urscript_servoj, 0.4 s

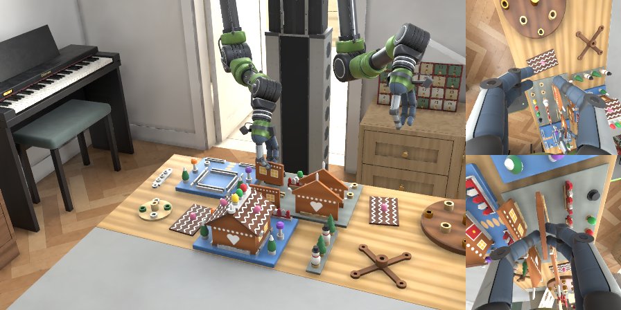R joints -39 13 83 -25 -63 -124, 515 104 126, 2 18 -98, -99 14 0, 3, tips 0 -11 144, 12 9 146, -12 9 146. L joints 45 5 121 36 -91 127, 449 489 294, 17 12 -98, 95 -29 12, 30, tips 0 24 145, 12 -23 146, -12 -24 147. Torso joints 744. Base. Camera 1863 635 951, -79 -39 -48, -41 91 -7
servoj([-0.6877, 0.2195, 1.4540, -0.4409, -1.0991, -2.1585]) # right
rq_move(250) # right
set_thumb([0.000, -0.011, 0.144]) # right
set_index([0.012, 0.009, 0.146]) # right
set_middle([-0.012, 0.009, 0.146]) # right
servoj([0.7809, 0.0829, 2.1099, 0.6242, -1.5858, 2.2220]) # left
rq_move(194) # left
set_thumb([0.000, 0.024, 0.145]) # left
set_index([0.012, -0.023, 0.146]) # left
set_middle([-0.012, -0.024, 0.147]) # left
set_torso([0.744])
set_base([0.000, 0.000, 0.0000])

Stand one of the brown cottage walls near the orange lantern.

servoj([-0.6478, 0.1832, 1.6906, -0.5479, -1.4312, -1.9866]) # right
rq_move(255) # right
set_thumb([0.000, 0.002, 0.138]) # right
set_index([0.012, -0.002, 0.141]) # right
set_middle([-0.012, -0.002, 0.141]) # right
set_index([0.012, -0.022, 0.146]) # left
set_base([0.000, 0.000, -0.0002])
